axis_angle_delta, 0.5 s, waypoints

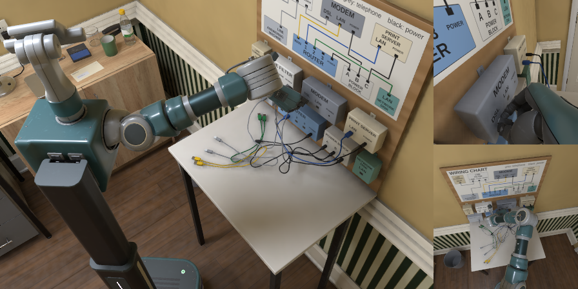R 421 -631 261, 51 -55 -66, -73 -68 0, 0, tips 14 40 123, 15 60 126, 7 45 63, -10 43 56, -22 42 51. Base. Camera -626 -486 1248, 64 11 -76, 8 -99 -8

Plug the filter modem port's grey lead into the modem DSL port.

position: -0.1 -0.2 -0.1; rotation: -0.06 -0.55 0.84 0.9; thumb: 0.0 -0.1 -0.1; index: 0.0 0.1 0.0; middle: 0.0 0.0 0.0; ring: 0.0 0.0 0.0; little: 0.0 0.0 0.0
base: 0.1 0.0 0.2
